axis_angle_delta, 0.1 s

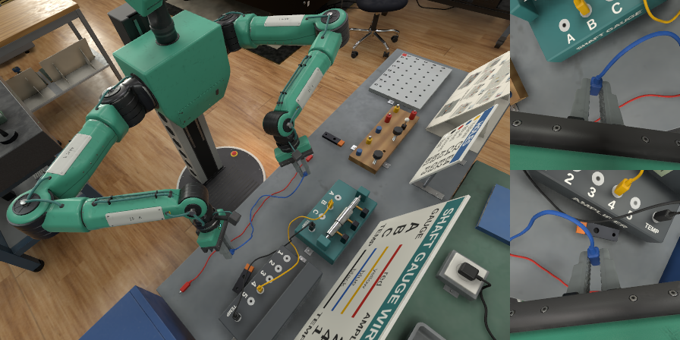R 609 -337 942, 43 -8 -90, 54 -77 32, 13. L 610 20 939, 43 8 -90, -56 -76 -33, 13. Base. Camera 903 -407 1726, -45 34 -82, 73 67 -11

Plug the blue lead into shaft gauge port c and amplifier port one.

right position: 1.8 2.4 0.1; rotation: 0.57 -0.60 -0.55 9.0; gripper: 0.0
left position: 1.8 -1.4 0.2; rotation: -0.57 -0.61 0.56 9.0; gripper: 0.0
base: 0.0 0.0 0.0
